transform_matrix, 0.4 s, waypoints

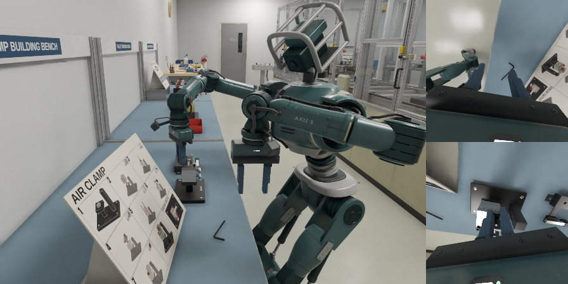R 501 -14 129, -2 1 -100, 20 -98 -1, 14. L 382 358 180, 1 0 -100, 98 -21 1, 50. Base. Camera 661 1001 517, -25 -92 -30, -97 26 0
right matrix: 0.980 0.197 -0.018 0.501 0.197 -0.980 0.006 -0.014 -0.017 -0.010 -1.000 0.129; gripper: 0.014
left matrix: 0.215 0.977 0.010 0.382 0.977 -0.215 0.002 0.358 0.004 0.010 -1.000 0.180; gripper: 0.050
base: 0.000 0.000 0.000

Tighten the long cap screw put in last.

right matrix: 0.994 0.108 -0.015 0.501 0.108 -0.994 0.000 -0.015 -0.015 -0.002 -1.000 0.129; gripper: 0.000
left matrix: 0.215 0.977 0.010 0.382 0.977 -0.215 0.002 0.358 0.004 0.009 -1.000 0.180
